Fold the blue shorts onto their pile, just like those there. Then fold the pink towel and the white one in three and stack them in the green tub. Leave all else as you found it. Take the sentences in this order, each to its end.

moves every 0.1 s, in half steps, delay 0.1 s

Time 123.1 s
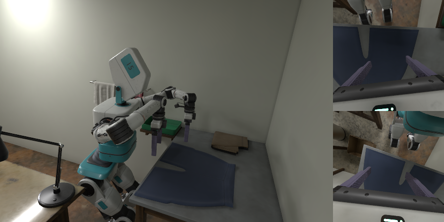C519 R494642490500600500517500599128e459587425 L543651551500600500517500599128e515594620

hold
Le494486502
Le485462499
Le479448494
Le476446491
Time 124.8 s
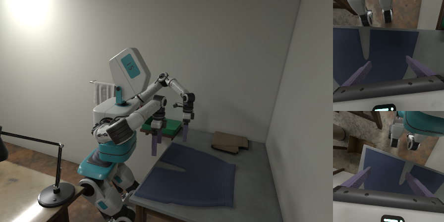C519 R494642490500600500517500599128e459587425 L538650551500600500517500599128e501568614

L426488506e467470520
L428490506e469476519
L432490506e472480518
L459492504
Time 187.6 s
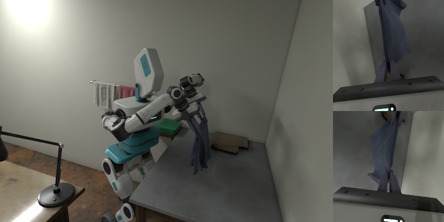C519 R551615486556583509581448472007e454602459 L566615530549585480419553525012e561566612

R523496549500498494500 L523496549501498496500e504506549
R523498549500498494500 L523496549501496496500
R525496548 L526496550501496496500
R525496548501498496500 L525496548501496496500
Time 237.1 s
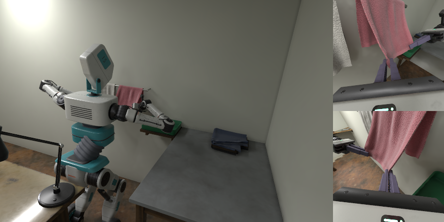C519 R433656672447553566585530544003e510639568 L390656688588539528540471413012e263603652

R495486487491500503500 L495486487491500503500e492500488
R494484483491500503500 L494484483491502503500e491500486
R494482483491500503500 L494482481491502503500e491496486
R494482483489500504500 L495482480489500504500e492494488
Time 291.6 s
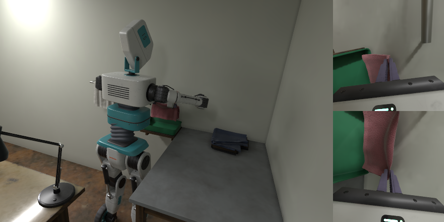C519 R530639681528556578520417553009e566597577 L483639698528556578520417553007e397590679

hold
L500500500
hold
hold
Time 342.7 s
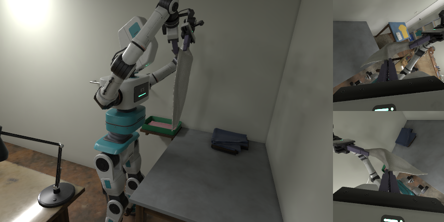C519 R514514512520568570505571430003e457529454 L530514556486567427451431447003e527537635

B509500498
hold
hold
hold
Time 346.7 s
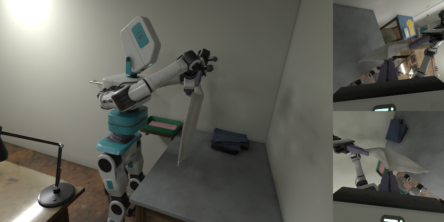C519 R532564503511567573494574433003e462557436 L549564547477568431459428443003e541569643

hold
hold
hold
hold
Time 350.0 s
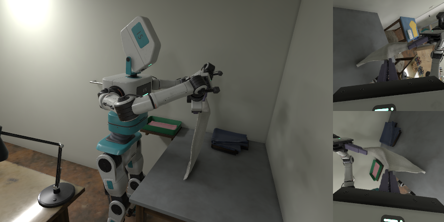C519 R544589498515568572498573432003e464568435 L562586542480567429456429445003e541581644

R524522490499500496500 L526522491
R523522492 L525522492499500496500
R522522490499500496500 L522522490
R524524490 L522522490499498496500
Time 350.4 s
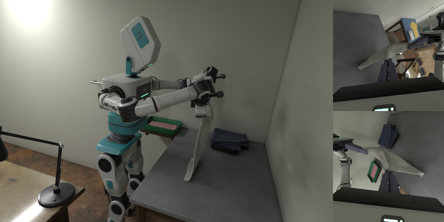C519 R549593496516568572500573431003e467570436 L567591540481567429454430446003e542582641

R524524490499502498500 L522524490
R523522492499502496500 L523524492499500496500
R523522492 L523524492
R522524490499500496500 L522524490499500496500
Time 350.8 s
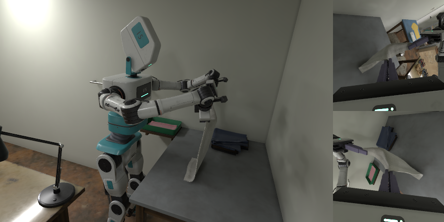C519 R554599494519568571501572431003e470572438 L572596538483567428453430446003e542584640

R524524490 L524524490499500496500
R524524490497500497500 L525522492499500496500
R522524490 L523522492
R523522492499500496500 L522524490499500496500
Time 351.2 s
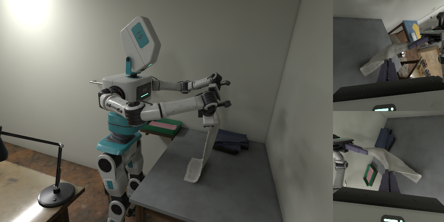C519 R560604492520568570503571430003e473574440 L577601536484567427451431447003e543586637

R524524490499500496500 L524524490
R524524490499500496500 L524524490497500497500
R524526490499500496500 L525524492498500494500
R525526492496500495500 L525524492498498494500
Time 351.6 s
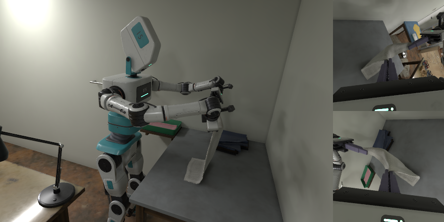C519 R565609490521568570505571430003e476576442 L583607534485566427449431448003e544588634

R525524492496502495500 L524524490498498494500
R525524492498502494500 L522526490498500494500
R524524490498500494500 L523526492
R524524490 L525526492499500496500
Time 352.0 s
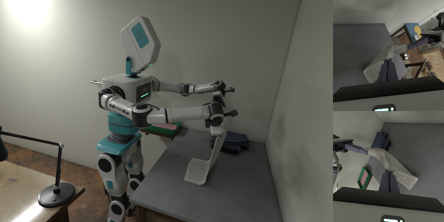C519 R570615488524568569507570428003e479578445 L588612532489566426447433448003e544590632

R524524490499500496500 L526524489498500494500
R524526490498500494500 L525524492498500494500
R524524490496500495500 L525524492498500494500
R523522492496500495500 L522524490
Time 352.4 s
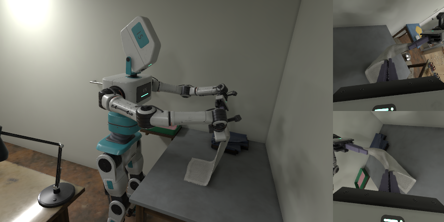C519 R575620486526568568509569428003e483580449 L593618530490566425445434449003e544592628

R513514495 L513514495
L504504499
L500498500499500498500
hold
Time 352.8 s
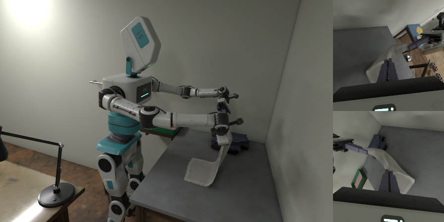C519 R578623485527569567511567427003e486581451 L596621529491565425444434450003e545593625

L500500500
hold
hold
hold
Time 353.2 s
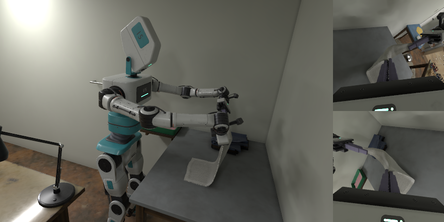C519 R578623485527569567511567427003e486581451 L596621529492565425443435450003e544593626

hold
hold
hold
R489504504501500502500 L487504505501500502500
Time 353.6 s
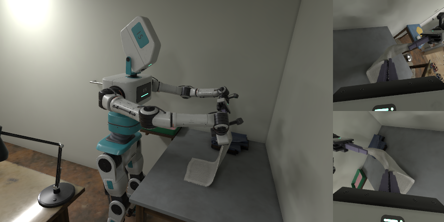C519 R578623485527569567511567427003e486581451 L596621529492565425443435450003e545593626

R475506508502500506500 L474506509502500506500
R467508509504500505500 L468508511502500506500
R467508509504500505500 L468506513502500506500
R470508510502498506500e481498481 L468508511502502506500
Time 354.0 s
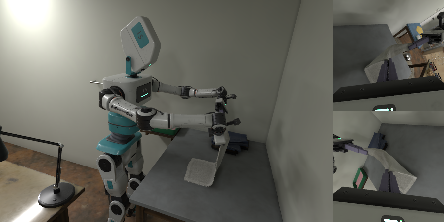C519 R574624486526569568509569428003e482582447 L592622530490566425445434449003e544594629

R470508510502498506500 L468508511502502506500
R470514510502500506500 L468514513503500508500
R468524511503500508500 L467522514503500508500
R470526510502500506500 L466526512502500506500
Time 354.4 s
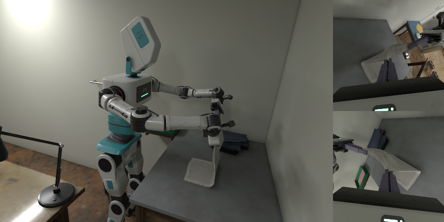C519 R567627489522568569506570429003e477583443 L585624533487566426448432448003e542596635

R470526510502500506500 L466526512502500506500
R470526510502500506500 L466526512502502506500
R470524510504500505500 L466526512502502506500
R470526510502500506500 L470528510502500506500
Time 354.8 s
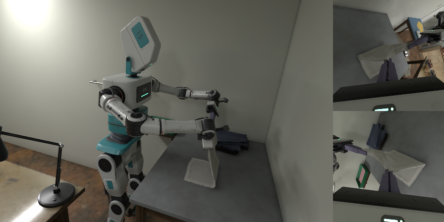C519 R560632491520568570503571430003e472586440 L577630535484567427451431447003e540599640

R472528510502500506500 L472528510502500506500
R474528509502500506500 L472528512502500506500
R474528509502500506500 L472528512
R472526510501500504500 L472528510501500504500
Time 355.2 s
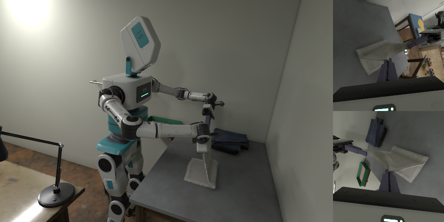C519 R554638493517568572500573431003e468589437 L571636538481567428454430446003e537602644

R472528512501500504500 L472530512502500506500
R474528509502500506500 L472528510502500506500
R474528509 L472528510502500506500
R474526509503500503500 L472528512
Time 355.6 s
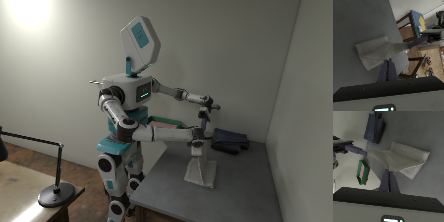C519 R548644495515568572497573432003e464591435 L564642540479567429456429445003e534604648

R474526509504500505500 L472528512501500504500
R474528511502500506500 L472528512502500506500
R474528511502500506500 L472530510
R474528509 L472528510501500504500
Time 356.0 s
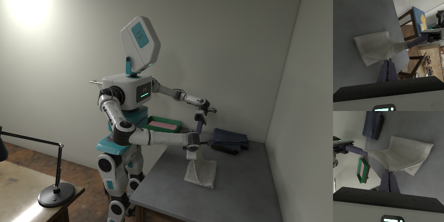C519 R542650497512567573495574433003e461594434 L558649542477567430459428444003e532606652

R472526510501500504500 L472528512504500505500
R474526509501500504500 L474528509
R474528509502500506500 L474528509501500504500
R474526509 L474526511501500504500
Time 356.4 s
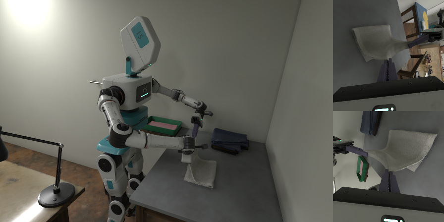C519 R536656499511566574493575434003e457596433 L552655544475568431461428443003e529608654

R474526511501500504500 L474526511501500504500
R476526510501500504500 L474526509501500504500
R475526508501500504500 L474528509501500504500
R474526509501500504500 L474528511501500504500
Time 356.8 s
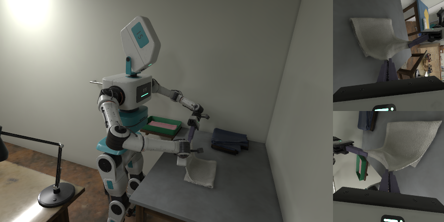C519 R531662502508566575491575435003e455598433 L546661546473568432463427442003e526610657

R474526509501500504500 L474528511501500504500
R474526511502500506500 L474528511502500506500
R476526510e493504498 L474526509
R475526508501500504500e490502497 L474526509501500504500
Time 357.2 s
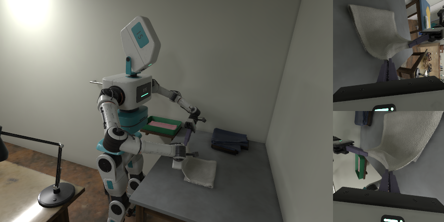C519 R525668504506565575489576435003e452600432 L541667549471568432465427442003e524611659

R474524509501500504500 L474526511501500504500
R474526509501500504500 L476528510501500504500
R474526511501500504500 L474528511501500504500
R476524510501500504500 L474524511501500504500
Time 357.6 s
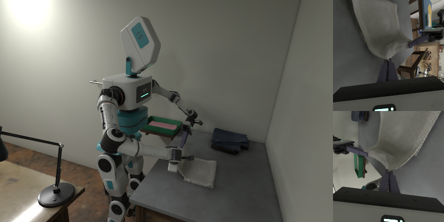C519 R519674506505565576487576436003e450602432 L535673551469567433467426441003e522613661

R476520510501500504500 L474520511501500504500
R475518508 L475520508503500503500
R475518508501500504500 L475522508e496498506
R475518508 L476520510501500504500e494498508
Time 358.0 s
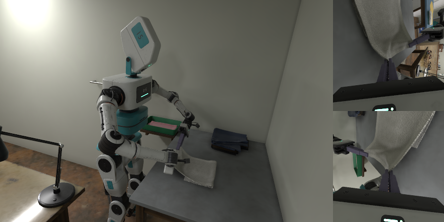C519 R514678508503564576485576437003e448603432 L529678553468567434469426440003e519614663

R478518510501500504500 L478518510
R486512507 L485512505
L494504502
hold
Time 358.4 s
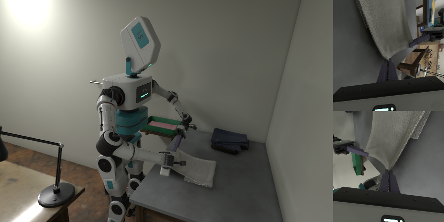C519 R509682509502564577483576437003e446605432 L525681554467567434470426440003e518614664

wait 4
R500500500 L500500500
R494502500 L494502502
R488504502 L489506504
R486506503 L487506505501500502500
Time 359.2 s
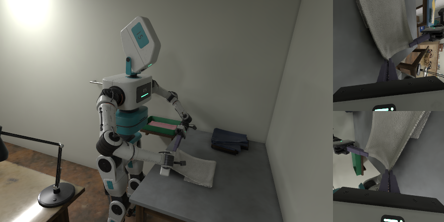C519 R509682509502564577483576437003e446605432 L524682555466567434470426440003e518614665

R486506503503502501500 L487506505
R486506503 L487506505
R486506503 L487506505
R485506505 L489506504
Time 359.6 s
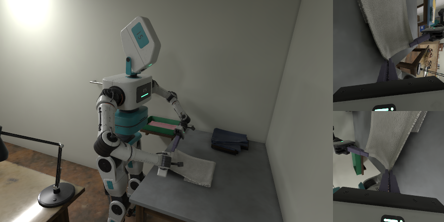C519 R506683510502563578483577438003e444605431 L521683555466567434470426440003e517614666

R485506505 L489506504501500502500
R487506505501500502500 L487506505
R488506502 L487506505
L492504503
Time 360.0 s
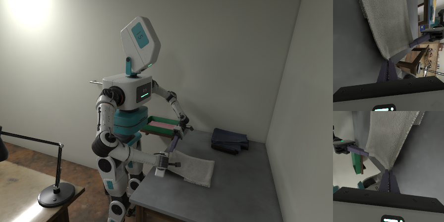C519 R503684511502563578482577438003e442605431 L519684556465567434471426440003e516614666

R496500501
hold
R500500500
R500500500500500500518 L499500498500500500518
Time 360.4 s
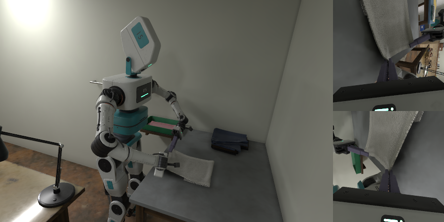C519 R502685511501563578482577438003e442605431 L518685557465567434471426439003e515614667

R501496504 L499496496
R503490508 L496490493
R503490508 L496490493
L499496496
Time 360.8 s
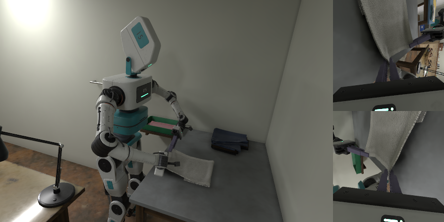C519 R502683512501563578482577438019e442605431 L517683556465567434471426440019e516614667

R500494494 L504494505
R500486481 L509486514
R500480475 L511478520
R500478475 L512478521
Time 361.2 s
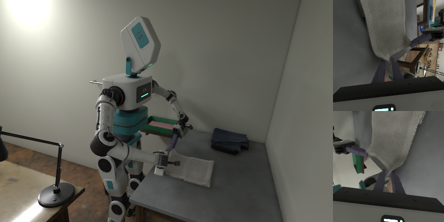C519 R502681510501563578482577438021e441604430 L518681557465567434471426439021e516613667

R500480475 L512478521
R500482477 L512480521
R499486484 L507486514
L504494505
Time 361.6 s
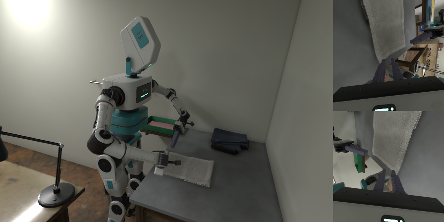C519 R502677505502563578482577438021e438601429 L521677562466567434471426439021e514608671

hold
hold
R509492495494490496506 L506492498500500500506
R516484490489480491513 L511486496500500500512
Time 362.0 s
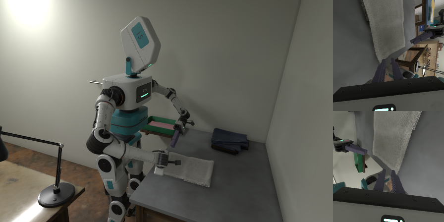C519 R502677504501563577483576438021e438601429 L521676562465567434471426439021e514608671

R520480489486478490500 L513484495
R520480489486478490519 L511484496501500502519
R520480489486476490500 L513482495
R520482489486476490500 L513484494
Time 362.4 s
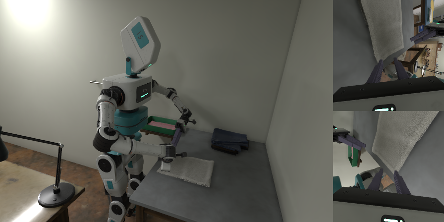C519 R506672502494571570500570429040e444599429 L524672561465567435471426439040e516607671

R520490491486476490500e538482506 L509490495
R521500495485474488504e541486509 L507492496499500498503
R522504497485474486500 L507494496
R523504499485474486500 L506494494500500500500
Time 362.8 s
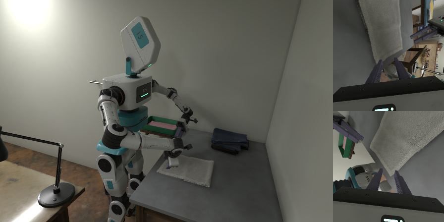C519 R511671500488579560520561424044e452596431 L526670560465567435471426439043e517607670

R522504497483472489500 L506496494
R522504497483472489503 L504496494500500500504
R524502496483474487500 L504494494
R524502496483474487500 L504494494
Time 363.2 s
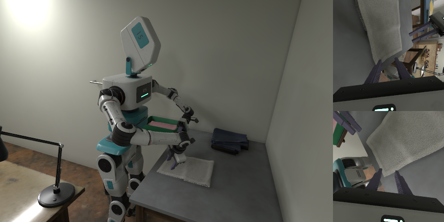C519 R516671500484587547542549424047e461594434 L527669559465567435471426439047e518607669

R524502496485472488500 L507494496
R524504496485474488504 L507496496500500500504
R524502496485474486500 L507496496
R525502498483472487500 L504494494
